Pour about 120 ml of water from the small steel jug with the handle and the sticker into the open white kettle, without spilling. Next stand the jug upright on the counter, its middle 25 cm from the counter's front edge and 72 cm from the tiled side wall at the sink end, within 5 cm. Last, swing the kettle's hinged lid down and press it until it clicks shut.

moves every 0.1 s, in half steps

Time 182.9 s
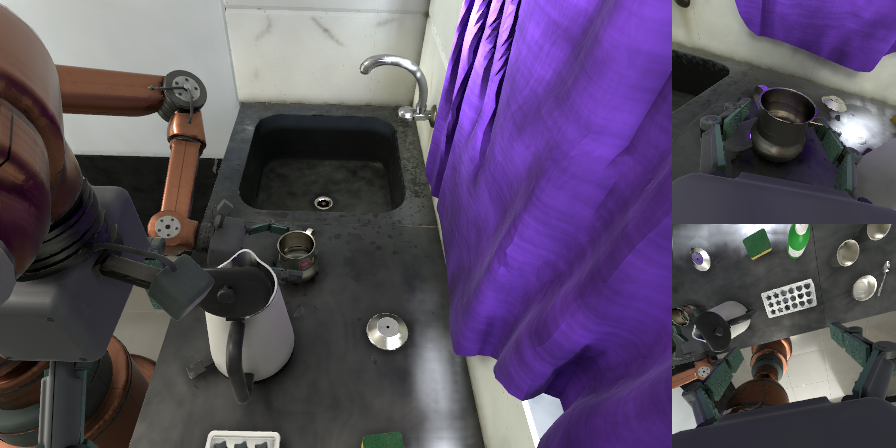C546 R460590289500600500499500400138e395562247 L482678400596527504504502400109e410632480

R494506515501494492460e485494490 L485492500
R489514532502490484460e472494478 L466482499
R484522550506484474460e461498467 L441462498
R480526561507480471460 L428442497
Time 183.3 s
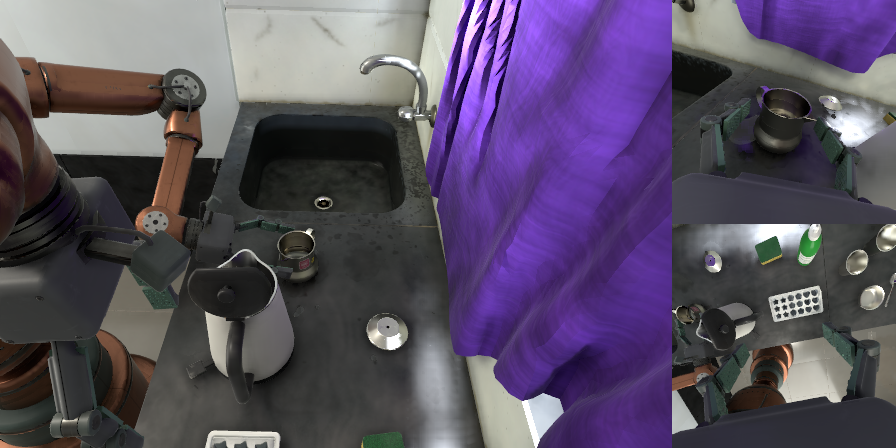C546 R459593295511599502506501400118e391561244 L475673400596527504504502400109e409631481

R480532565508478469460 L441420498
R480532565507478466460 L461408500e509462506
R480530565506478468460 L478416500
R478530566508478469460e476524473 L487438499
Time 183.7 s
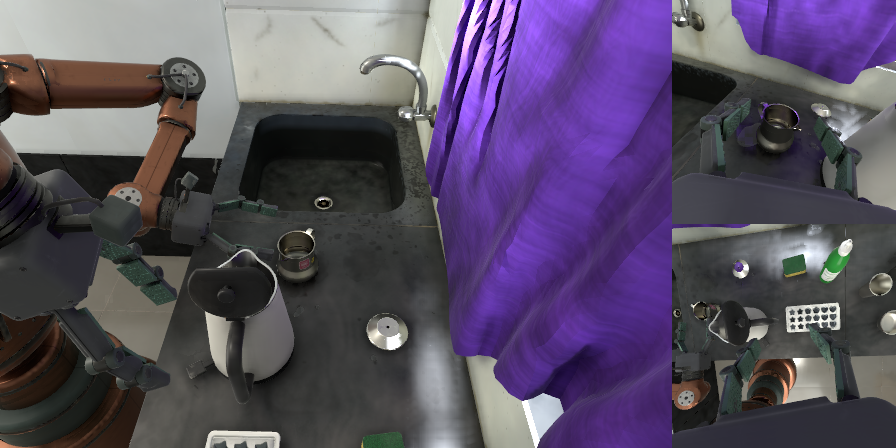C546 R455598307530595508520502402081e385564238 L468659399596527504503502400109e410626483

R480530567507480471460e481522477 L494464500
R480532567507480471460
R480530565507480473460
R480528565506480474460
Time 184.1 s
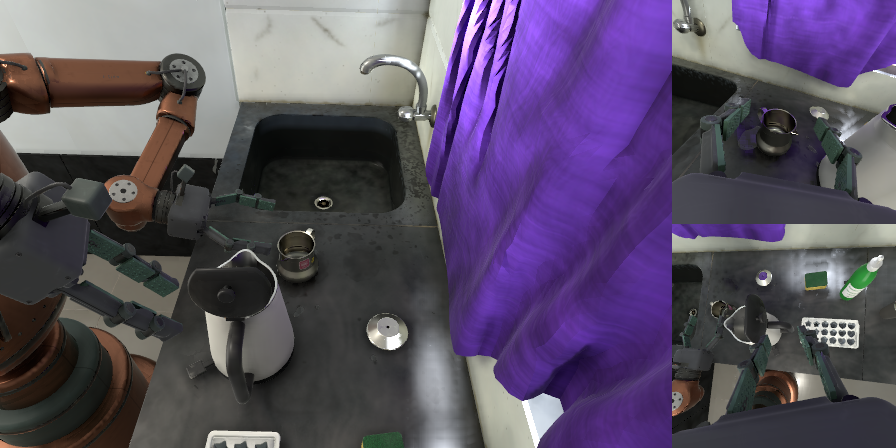C546 R451604319545588516532501405045e382567235 L468656400596527504504502400109e410624484

R481524557507484477460
R486520546505488483460
R491512529504492489500
hold
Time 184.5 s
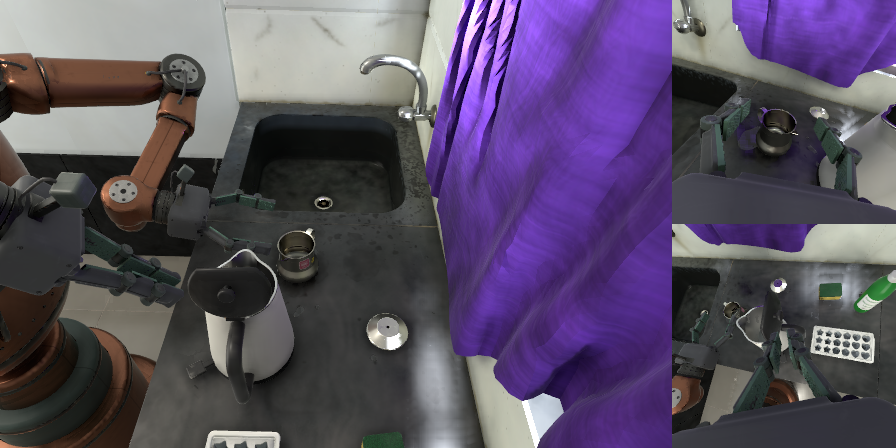C546 R449608327553582522539500408009e381569234 L468656400596527504504502400109e410624483

R499502504
hold
hold
R507516503
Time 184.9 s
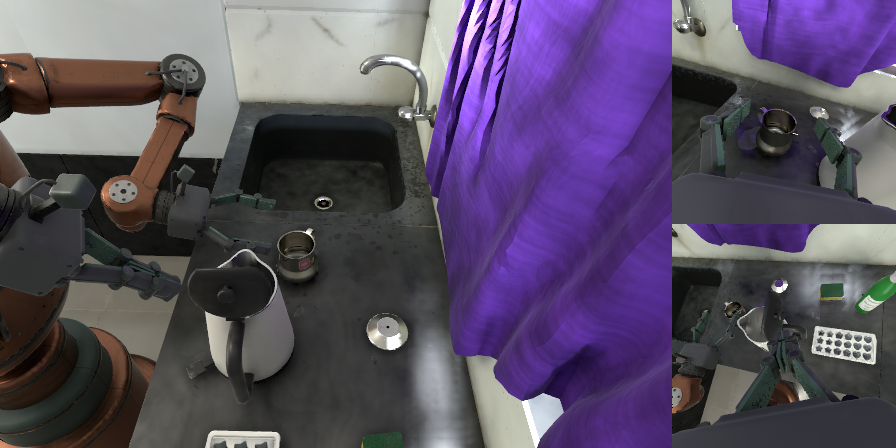C546 R449608327553582523539500408000e381569233 L468656399596527504504502400109e410624483

R519532507
R530552516
R534558529
R525550551e553510534
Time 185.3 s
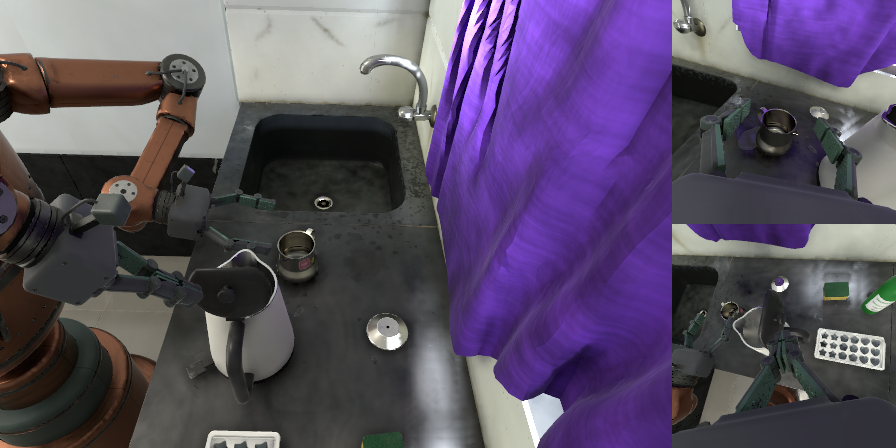C546 R454617331552582523539500408000e385572235 L468656399596527504504502400109e410624483

R510534571
R501526584
R498530585
R498542579
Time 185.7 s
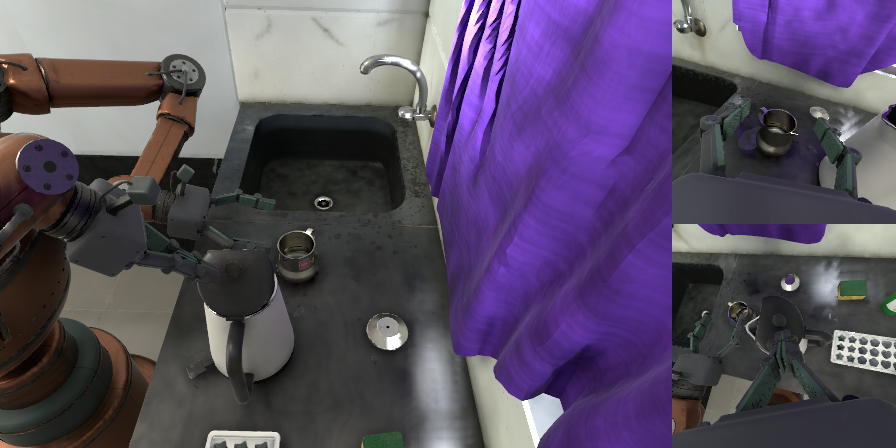C546 R455623345553582522539500408000e397573245 L468656400596527504504502400109e410624483

R498552568
R497560555
R496560542
R496550526
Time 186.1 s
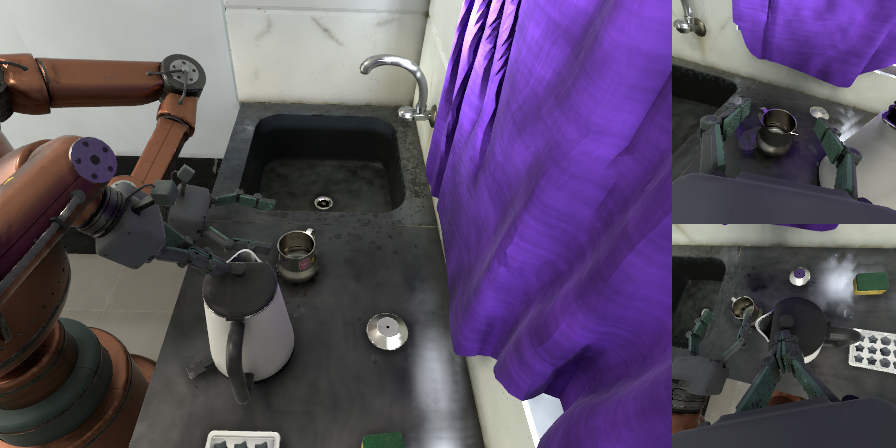C546 R455633355553582522539500408000e406576253 L468656400596527504504502400109e410624483

R497540514
R498534506
R499538504
R499538504
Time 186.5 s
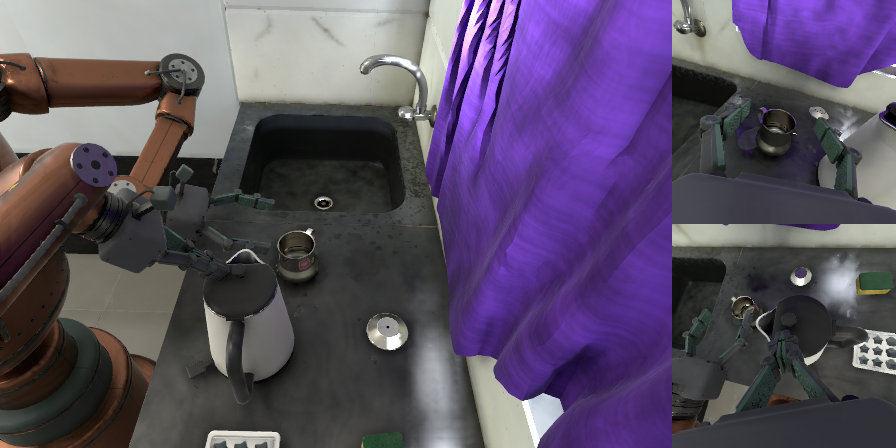C546 R455635355555581523539500408000e408578255 L467655399596527504504502400109e410624483

hold
L504502500
hold
hold
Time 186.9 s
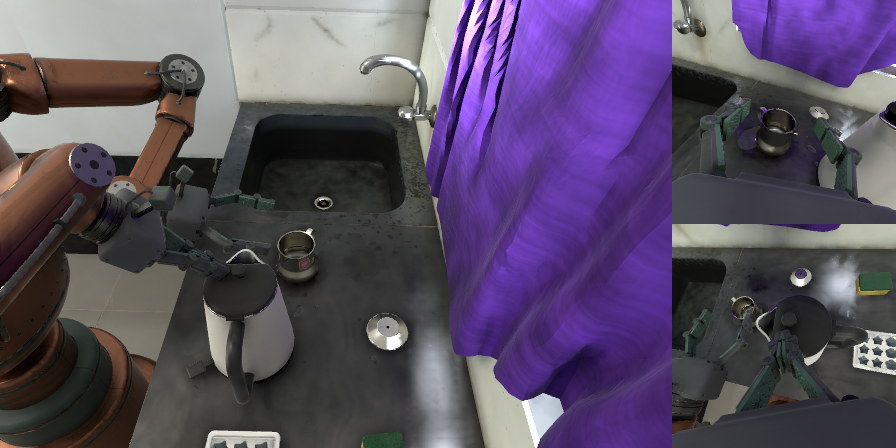C546 R455635355555580523539499408000e408578255 L468656399596527504504502400109e410624483

R499518502
R499496502500500506540
R494458500500500506540e491470501 L502500501
R486418497499500502540
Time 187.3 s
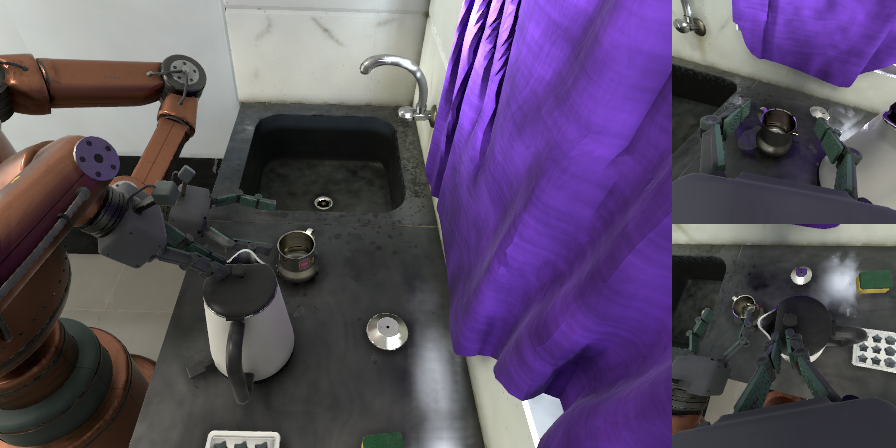C546 R454632356553582522539500408015e408577255 L468656400596527504504502400109e410624483

R474386490500498500540
R463380485500500500540 L497500501
R460384482500500500540
R462392483500500500540
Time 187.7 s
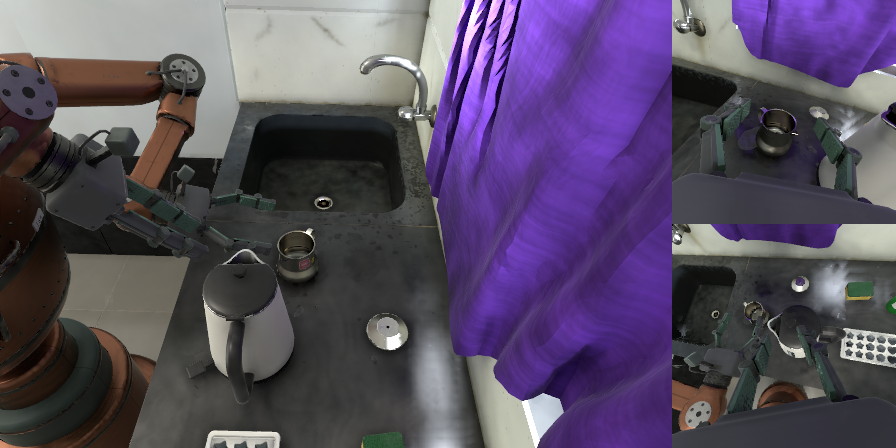C546 R448611353553582522539500408052e402567253 L468656399596527504504502400109e410624483

R467414487500500500540
R476438490499500502540
R487466495499500502540
R496486499500500500540 L500500500
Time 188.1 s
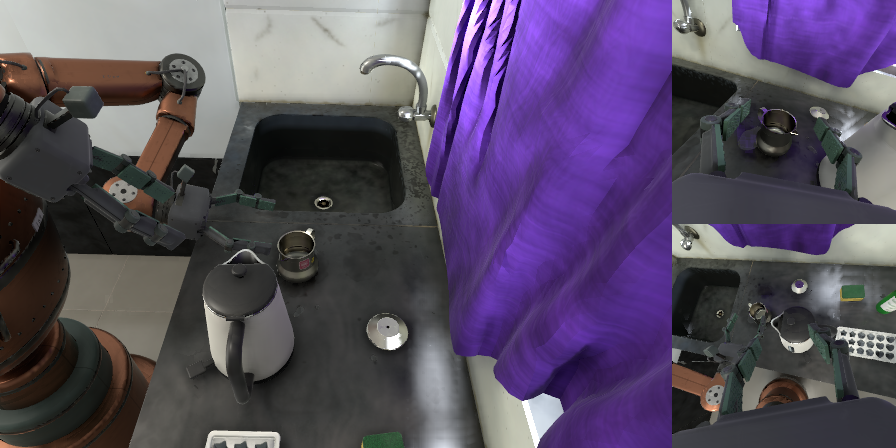C546 R444600351553582522539500408088e399562252 L468656400596527504504502400109e410624483

R500496500500500500540
R500500500500500500540
R500500500500500500537
hold
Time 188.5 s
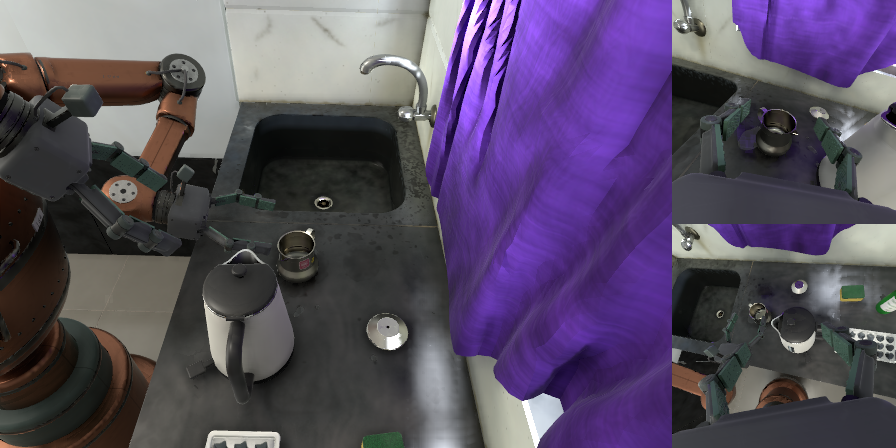C546 R444600351553582522539500408123e399561252 L468656400596527504504502400109e410624483

hold
hold
hold
hold
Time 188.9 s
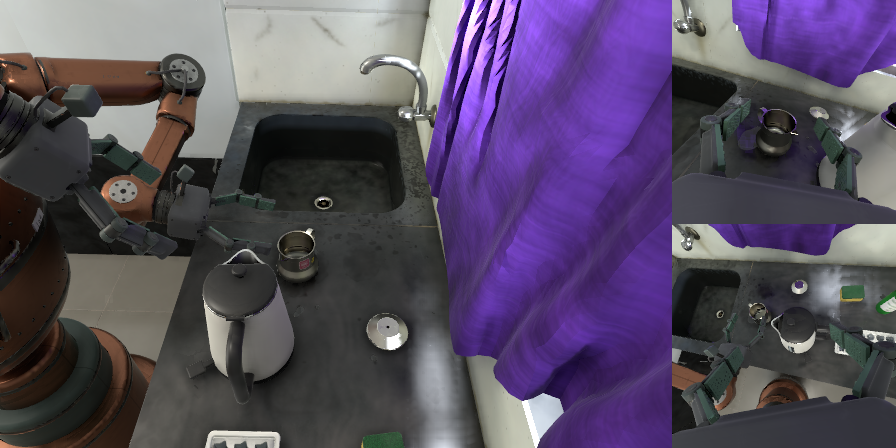C546 R444600351553582522539500408138e399562252 L468656400596527504504502400109e410624483

hold
hold
hold
hold
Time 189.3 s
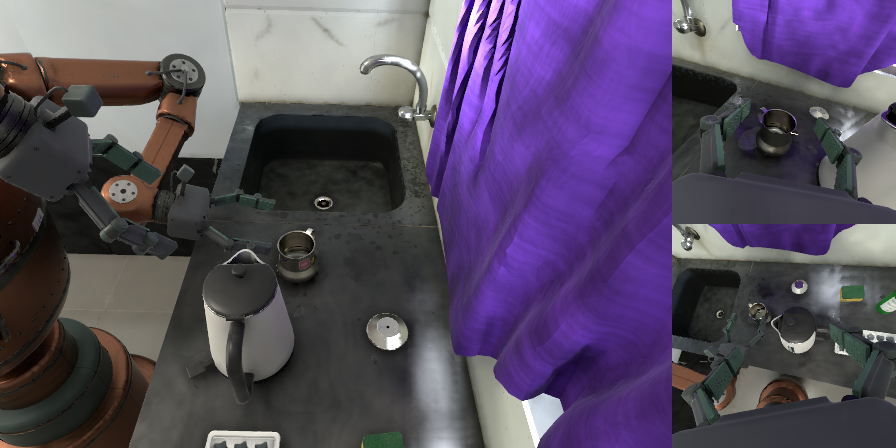C546 R444600351553582522539500408138e399562252 L468656400596527504504502400109e410624483

hold
hold
hold
hold
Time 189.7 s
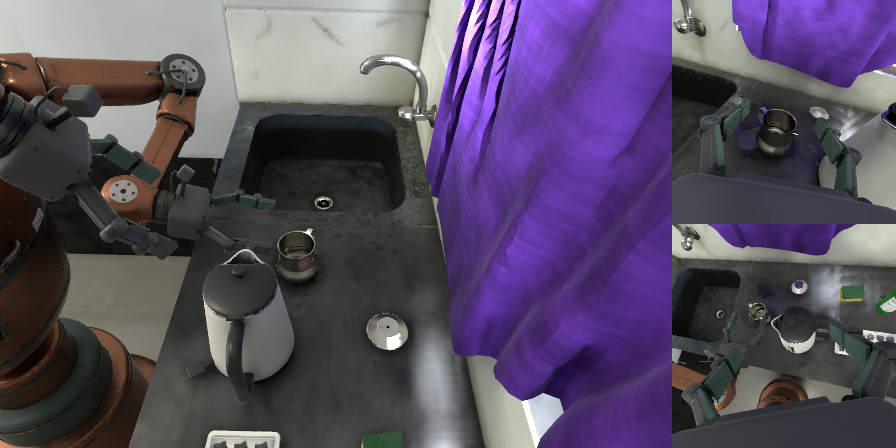C546 R444600351553582522539500408138e399562252 L468656400596527504504502400109e410624483

hold
hold
hold
hold
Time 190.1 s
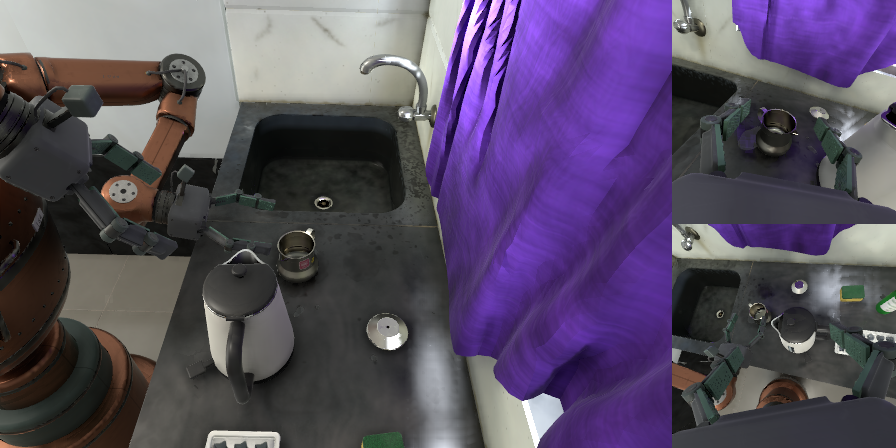C546 R444600351553582522539500408138e399562252 L468656400596527504504502400109e410624483

done
